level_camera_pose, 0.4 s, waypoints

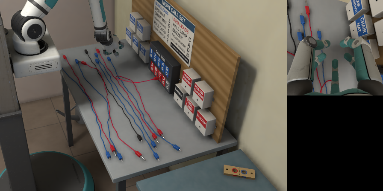R -115 1069 1854, 20 70 69, 87 21 -45, 49, tips 0 -33 146, 30 -10 147, 19 27 146, -19 26 146, -31 -10 147. Base. Camera 1201, 3 60 80, 100 -5 0
R471767714520570569587521455049t500500500i500500500m500500500r500500500l500500500 B500500500

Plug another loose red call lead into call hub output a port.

R448770741483570569598521502049l501500500
